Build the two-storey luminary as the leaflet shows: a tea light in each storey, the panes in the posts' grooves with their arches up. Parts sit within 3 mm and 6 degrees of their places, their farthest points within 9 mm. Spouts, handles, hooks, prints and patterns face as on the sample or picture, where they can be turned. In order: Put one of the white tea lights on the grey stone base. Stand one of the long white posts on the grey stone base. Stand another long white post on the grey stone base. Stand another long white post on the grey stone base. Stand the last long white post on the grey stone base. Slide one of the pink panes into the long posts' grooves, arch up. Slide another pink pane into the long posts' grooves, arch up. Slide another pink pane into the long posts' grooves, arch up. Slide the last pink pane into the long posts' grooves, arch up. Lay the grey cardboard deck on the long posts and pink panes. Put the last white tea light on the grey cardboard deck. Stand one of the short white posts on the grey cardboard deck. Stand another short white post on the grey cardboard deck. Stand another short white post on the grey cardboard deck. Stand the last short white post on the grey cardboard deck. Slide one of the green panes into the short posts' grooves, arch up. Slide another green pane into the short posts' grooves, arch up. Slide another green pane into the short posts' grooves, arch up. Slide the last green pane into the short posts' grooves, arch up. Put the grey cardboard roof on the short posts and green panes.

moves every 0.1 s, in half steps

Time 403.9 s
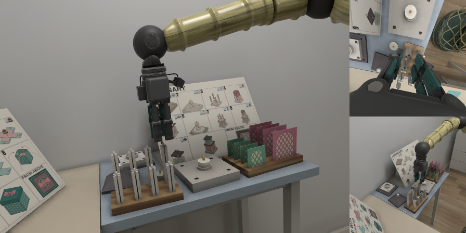C511 R486540408500600500525500403030e603462425

hold
hold
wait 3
R501512498
R501524498
R501540498
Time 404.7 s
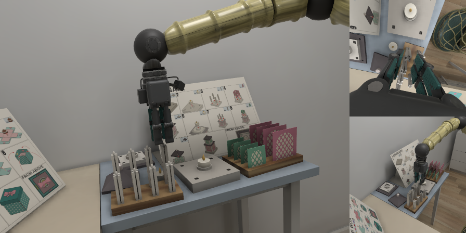C511 R486543408500600500525500403030e603464425

R503548499
R503542499
R500528500
R498514499
hold
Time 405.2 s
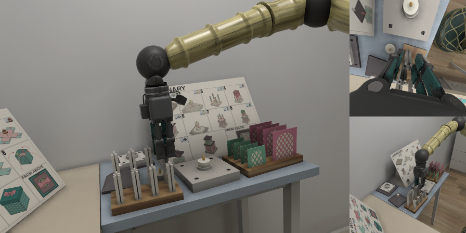C511 R487552408500600500525500403030e602467427

hold
R500498500500500500477
hold
R500500500
hold
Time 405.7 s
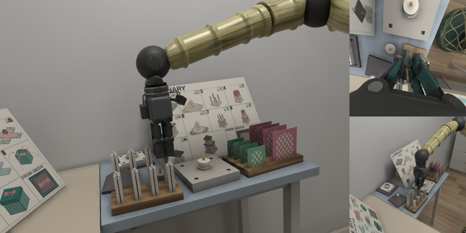C511 R487552408500600500525500403015e602467427

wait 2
R500492500
R500484500
R500474500
R500468500
R503458503
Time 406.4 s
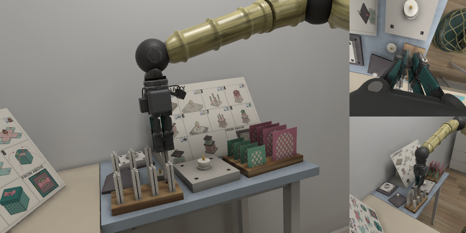C511 R487547408500600500525500403015e603465426

R510452508
R529462525500498500500
R550480542500496500500
R565490557500494500500
R574492567500494500500e580516520
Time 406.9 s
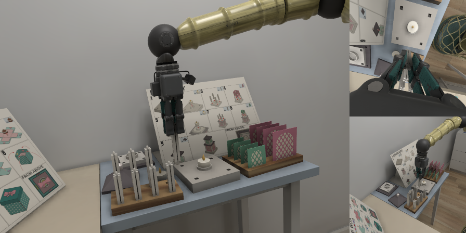C511 R497538417499600500528501404015e615463427

R576494568500494500500
R576494568501494498500
R575492565501494498500
R569496558501494498500
R552514547
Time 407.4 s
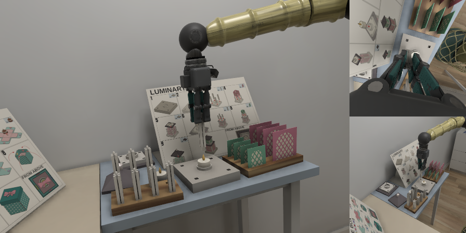C511 R517537435500600500533501406015e637467431

R535530531500496500500
R515534515
R503526503
R499514497
hold
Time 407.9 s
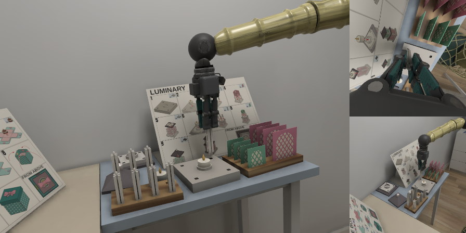C511 R522544439500600500535500406015e641471432

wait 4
R500500500
hold
hold
R498506499
R498514499
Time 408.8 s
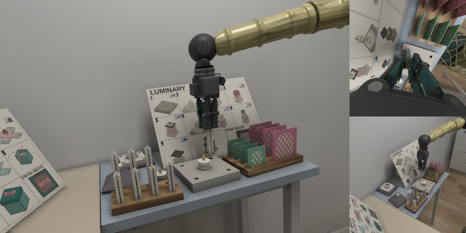C511 R522544439499600500535501406015e641471432

R500518500
R501516498
R501512498
R498508499
hold
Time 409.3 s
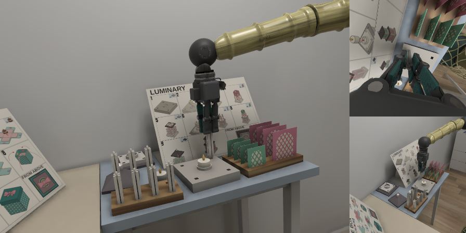C511 R522548439499600501535501406015e640472433

hold
R500504500500500500500
hold
R500506500
R500512500
R500520500
R500522500
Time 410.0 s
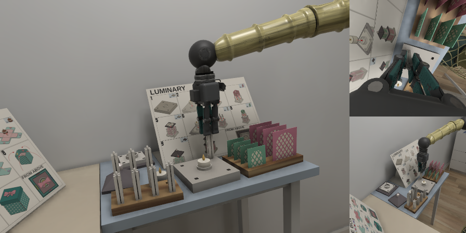C511 R522549439500600501535501406015e640473433

R500520500
hold
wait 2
R500506500
R500502500500500500515
R500500500
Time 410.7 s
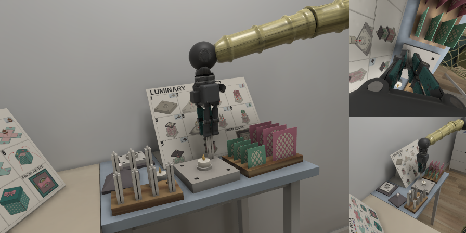C511 R522550439500600501535501406020e640473433

hold
hold
hold
hold
R498488499
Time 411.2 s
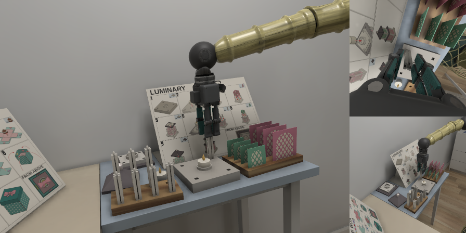C511 R522550439500600501535501406030e640473433

R498474499
R498452499
R497438497
R484444487
R467460476500502500500
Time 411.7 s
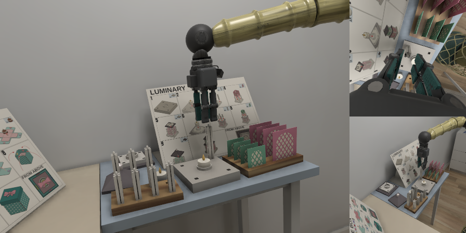C511 R520536437499600501534501406030e639467431

R445480460500504500500
R429496447500504500500e428492496
R420502441500506500500
R419504439500506500500
R418502436500504500500
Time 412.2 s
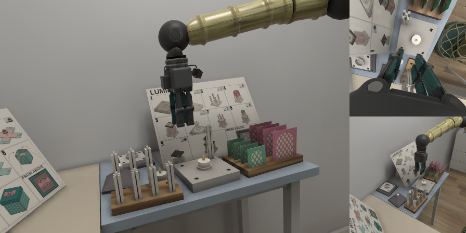C511 R499535422500600501530500405030e620464428

R419500439500504500500
R420502441499506502500
R422504442499506502500
R434506449499504502500
R446510458
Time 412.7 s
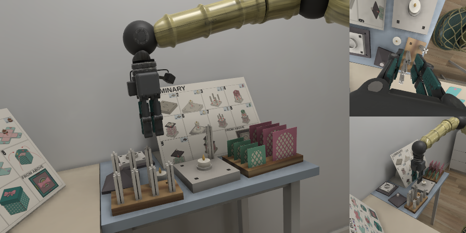C511 R479537407500600500526500403030e598462423

R469516476499502502500
R489518491
R499512497
R500504500502500501500
hold
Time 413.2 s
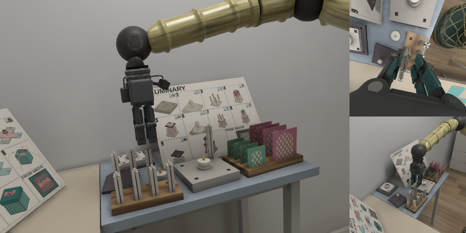C511 R476540405499600501525501403030e593463422

R500500500500500500500
hold
hold
hold
R501510498
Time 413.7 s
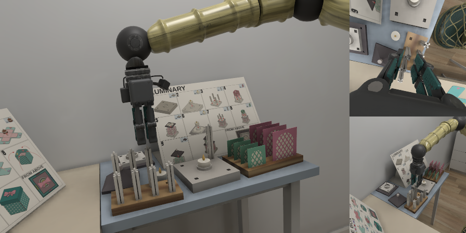C511 R476540405499600500525500403030e593463422

R500524500
R499542502
R500552500
R501544498
R500526500
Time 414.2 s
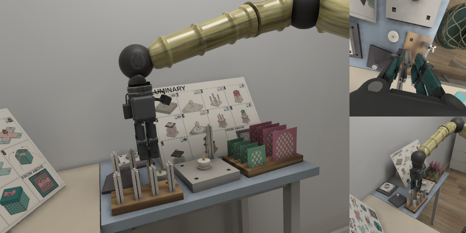C511 R476551405499600500525500403030e592468424

R500512500
R500506500
hold
R501500498500500500477
hold
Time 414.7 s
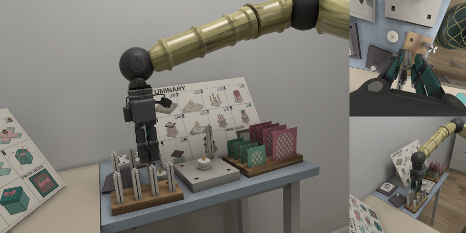C511 R476552405499600500525500403020e592469424

hold
hold
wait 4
R500492500
R500482500
R500474500
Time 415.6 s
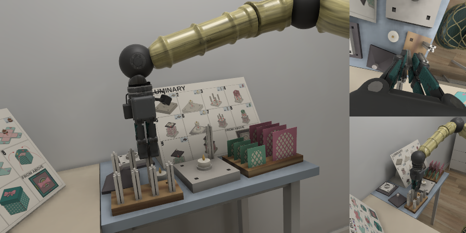C511 R476549405499600500525500403015e592468424

R502470501
R512468503
R526470504500498500500
R553480509
R578492515501496498500
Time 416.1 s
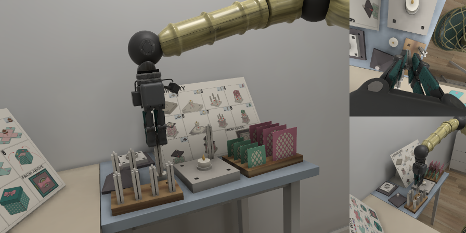C511 R485543407499600501526501403015e600464424

R595496517498494499500
R601494517498494499500
R603492518
R602492516499496497500
R602494516499494497500
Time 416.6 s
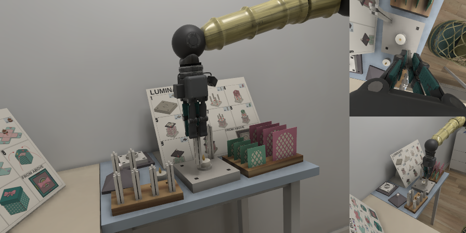C511 R513541412499600500531500405015e627462428

R599496517501494498500
R588498517500494500500e592512501
R568502513e571516501
R540514508499498497500
R516520502
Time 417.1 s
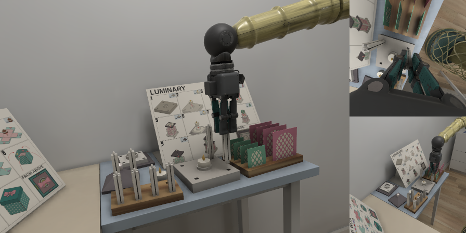C511 R531543415499600500534500406015e648465429

R504514500
R500504500
hold
hold
hold
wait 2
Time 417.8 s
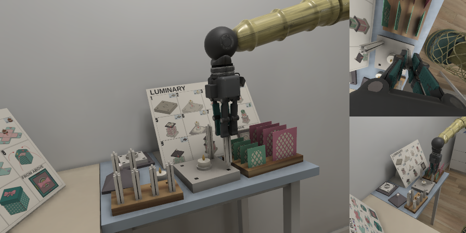C511 R531544415500600500534500406015e649466429

R498506499
R498514499
R498518499
R500516500
R501512498
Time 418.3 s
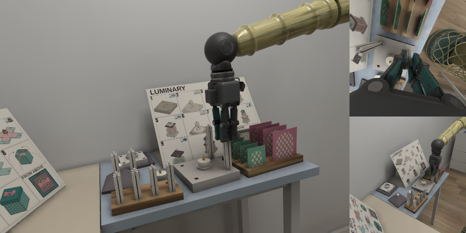C511 R531548415500600500534500406015e648467430

R501508498
hold
R500506500
hold
hold
R500514500
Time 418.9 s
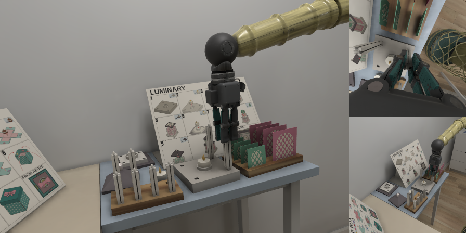C511 R531548415499600500534501406015e648467430

R500520500
R500520500
R500520500
hold
hold
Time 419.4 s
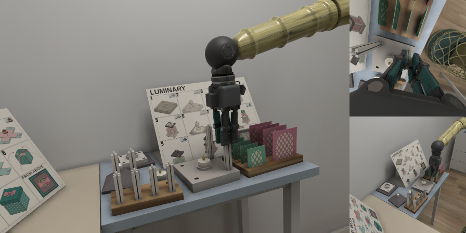C511 R531550415500600500534501406015e648468430

hold
R500506500
R500502500500500500515
R500500500
hold
hold
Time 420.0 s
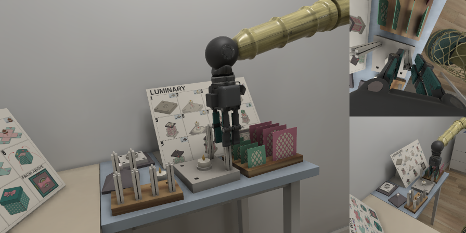C511 R531550415499600500534501406030e648468430

hold
hold
R498488499
R498474499
R499462497
R501460498
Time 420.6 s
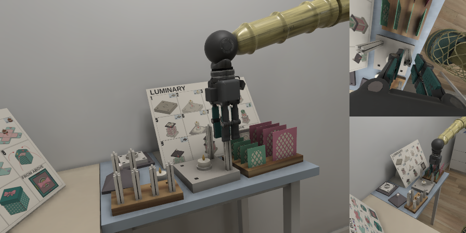C511 R531545415499600500534501406030e648466429

R500474500
R500490500
hold
hold
R498500499500500500479
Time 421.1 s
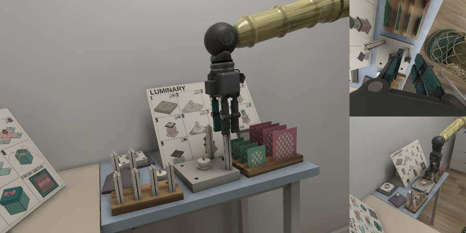C511 R531542415499600500534501406030e649464428

hold
hold
hold
hold
hold
R500508500
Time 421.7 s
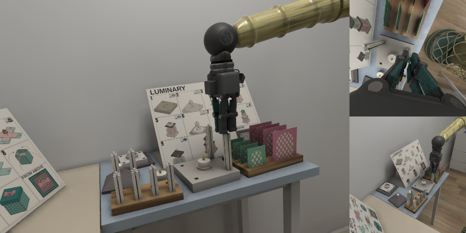C511 R531542415499600500534501406009e649464428

R501514498
R501518498
R500520500
R500522500
R500524500
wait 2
R500510500
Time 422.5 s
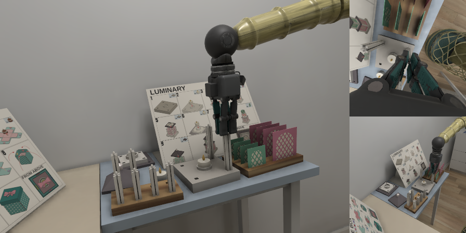C511 R531543415499600501534501406008e649465428

R498496499
R494472500
R484452496500500500521e492484494
R459462490e462486497
R432486487500502500500e431488500
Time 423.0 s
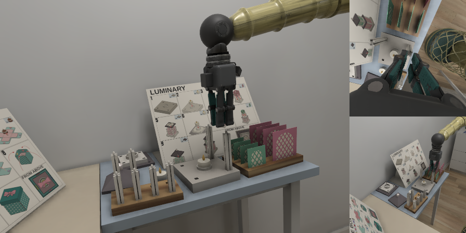C511 R527536414499600500534501406024e645462427

R409498484500504500500e409490501
R398500480500506500500
R396502479
R396502479502504501500
R395502481502506501500
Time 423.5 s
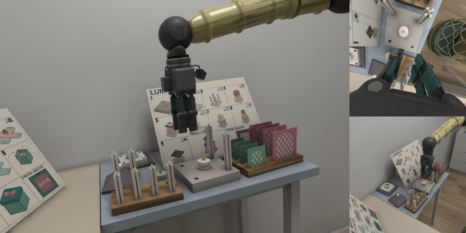C511 R500536409500600500530500405029e617460426

R394500478
R394500478499504502500
R395502481501506503500
R407506484
R426508485501504503500
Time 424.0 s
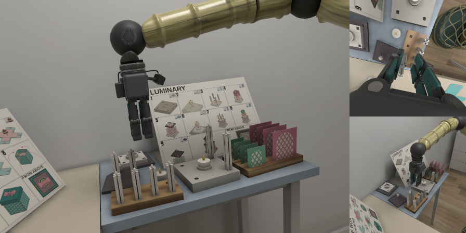C511 R472536404500600500526500403029e589462420

R456514491
R482520497
R496514500
R500506500500500500500
hold
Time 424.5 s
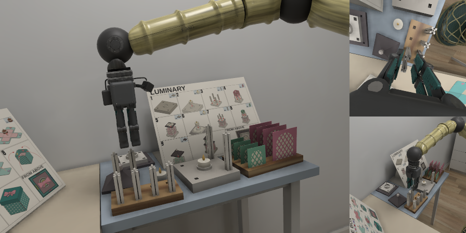C511 R465540403500600500525501403029e583464418

hold
hold
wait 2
R500510500
R500524500
R500540500
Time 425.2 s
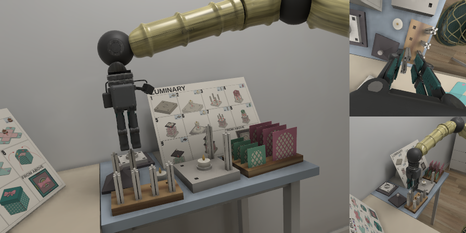C511 R466542403500600500525500403029e583465419

R500550500
R501542498
R501528498
R500514500
hold
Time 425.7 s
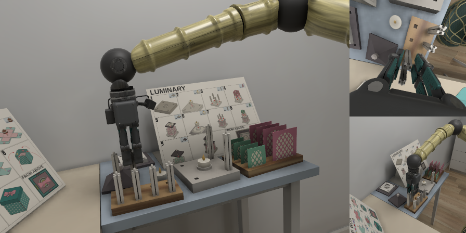C511 R466552403500600500525500403029e581470420

R500500500
R501500498500500500477
hold
hold
hold
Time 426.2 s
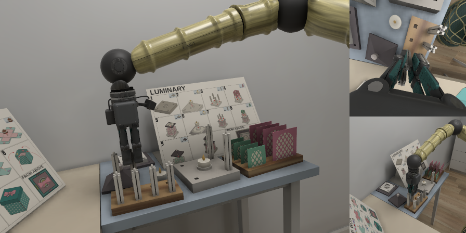C511 R466552402500600500525500403015e581470421

hold
hold
R500490500
R500482500
R500476500
R500472500
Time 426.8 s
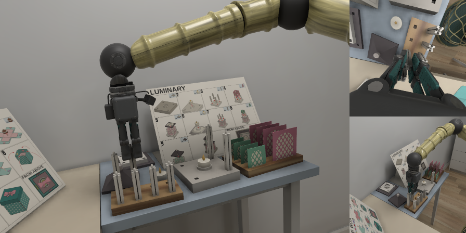C511 R466548403500600500525501403015e582468420

R507468505
R518468514500498500500
R538478533500496500500
R557490551500496500500
R570494561498494499500
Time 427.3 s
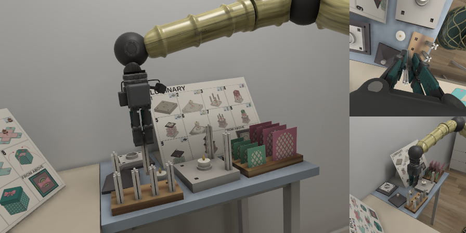C511 R475542411499600501528501404015e591466423

R577494566498492499500
R579492567501492498500
R576494563501494498500
R562498554501494498500
R549504544
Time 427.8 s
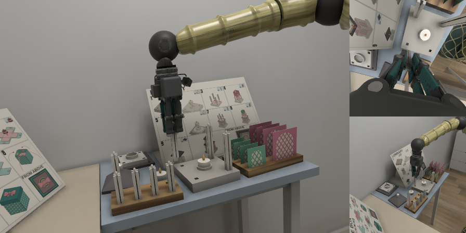C511 R495541428500600500534500406015e612467429

R528512527500498500500
R513518512
R503514503
R500504500
hold
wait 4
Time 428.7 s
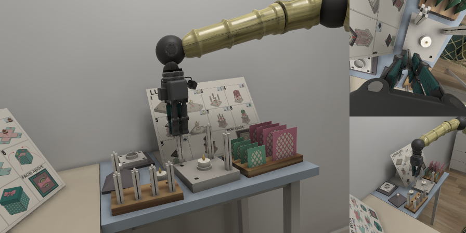C511 R498544431499600500534500406015e617469430

R499508497
R499514497
R498518499
R500516500
R501512498
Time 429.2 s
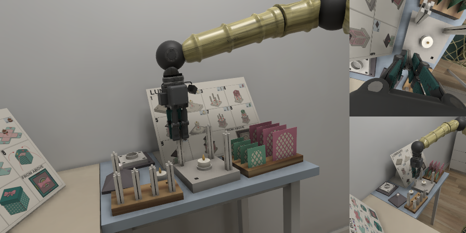C511 R498548430500600500534500406015e616470431

R500508500
hold
hold
hold
R499512497
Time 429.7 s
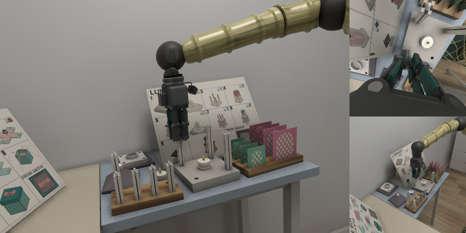C511 R498548430500600500534500406015e616471431

R501520498
R500520500
R500518500
R500518500
hold
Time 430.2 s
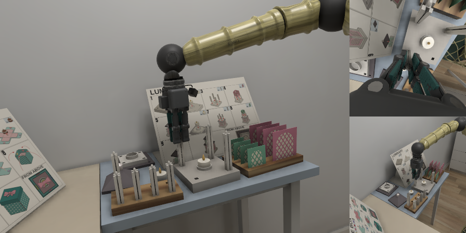C511 R498550430499600501534501406015e616471431

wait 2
R500506500
R500502500499500497515
R500500500
R498500499500500500500
hold
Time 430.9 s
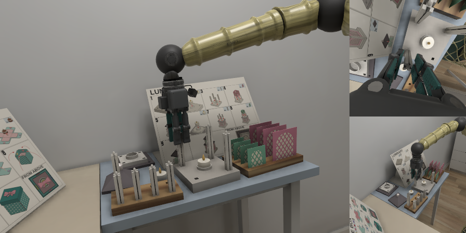C511 R498550430500600500534500406030e615471431

R500498500
hold
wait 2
R500488500
R500474500500498500500
R498462499
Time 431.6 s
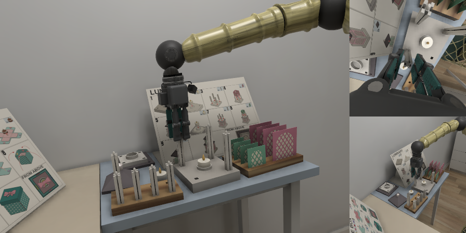C511 R498546430500600500535500406030e616470431

R499460497
R500474500
hold
hold
R498500499500500500479
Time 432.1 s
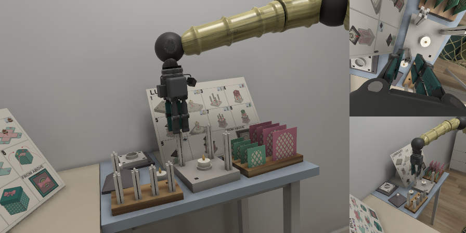C511 R498542430500600500535500406030e616468430

hold
hold
hold
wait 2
R500506500
R500514500
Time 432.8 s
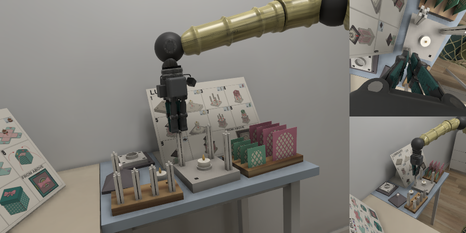C511 R498542430500600500535500406009e616468430

R500520500
R501520498
R501524498500500500500
R500524500
hold
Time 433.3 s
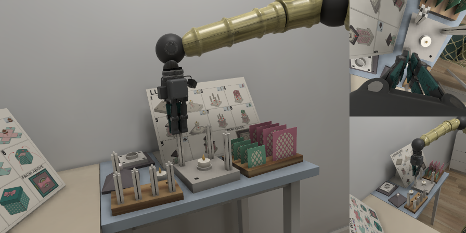C511 R498543430499600501535501406008e616468430

hold
R500512500
R498498499
R497474497
R490454492500500500521
R469462476500502500500
